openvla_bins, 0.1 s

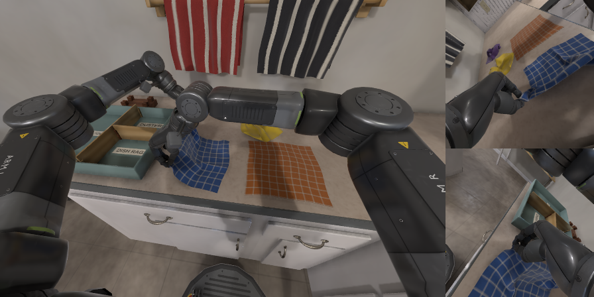R -159 39 455, 1 72 70, -99 -10 11, 0, tips 19 48 121, 26 57 126, 6 51 123, -10 43 56, -22 42 51. L -133 -114 607, 0 71 70, -100 -5 6, 0, tips 11 -42 124, 17 -52 126, 6 -45 63, -10 -43 56, -22 -42 51. Base. Head 8 42. Camera 429, 0 -72 -70

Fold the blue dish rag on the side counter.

122 134 136 128 128 128 0 128 128 128 128 128 128 128 128 128 128 128 128 128 128 128 122 135 136 128 128 128 0 128 128 128 128 128 128 128 128 128 128 128 128 128 128 128 128 128 128 128 128
